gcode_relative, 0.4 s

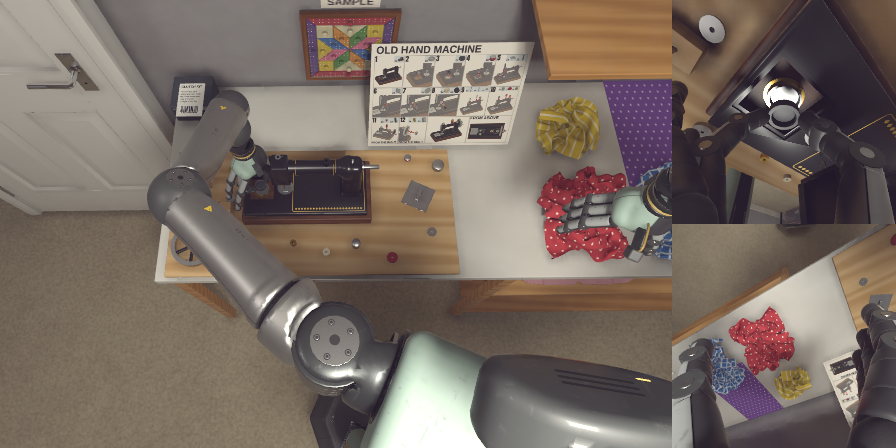R 470 -125 427, 0 0 -100, 0 100 0, 126, tips 0 -75 145, 23 74 147, 0 74 147, -23 74 147. L 420 617 97, -5 -12 -99, 90 -43 0, 25, tips 0 22 145, 23 -86 141, 0 -21 146, -23 -87 141. Base. Camera 34 208 1199, 31 15 -94, 41 -91 -1

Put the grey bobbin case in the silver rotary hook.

T1 G91 G1 X-0.5 Y0.0 Z0.2
T2 G91 G1 X-0.1 Y-0.3 Z-8.2 A-0.5 B-0.1 C0.0 S10.3
